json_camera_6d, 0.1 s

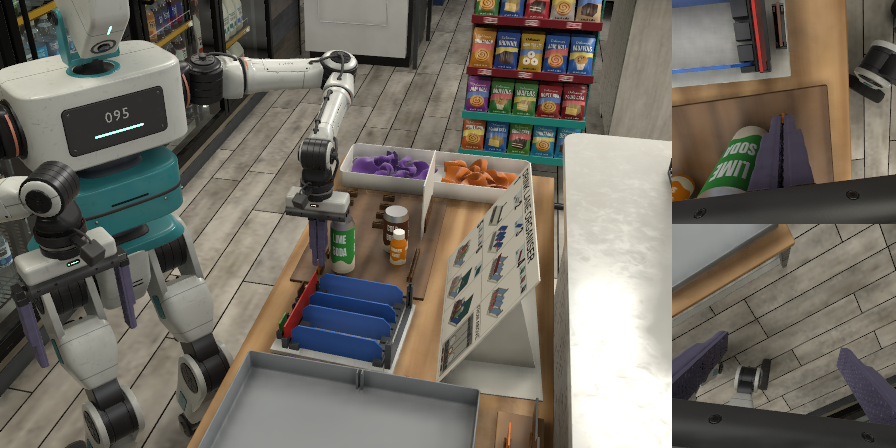R -379 173 1106, 1 85 53, -78 34 -52, 128. L -37 77 1607, 1 85 53, -97 -12 21, 2. Base. Camera 968, -1 -85 -53
{"right": {"position": [-0.379, 0.173, 1.106], "rotation": [0.623, 0.411, -0.666, -0.782, 0.337, -0.524], "gripper": 0.128}, "left": {"position": [-0.037, 0.077, 1.607], "rotation": [-0.243, 0.520, -0.819, -0.970, -0.123, 0.210], "gripper": 0.002}, "base": [0.000, 0.000, 0.000]}

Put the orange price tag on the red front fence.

{"right": {"position": [-0.379, 0.172, 1.106], "rotation": [0.623, 0.411, -0.666, -0.782, 0.337, -0.524], "gripper": 0.128}, "left": {"position": [-0.043, 0.062, 1.579], "rotation": [-0.252, 0.519, -0.817, -0.968, -0.128, 0.217], "gripper": 0.000}, "base": [0.000, 0.000, 0.000]}
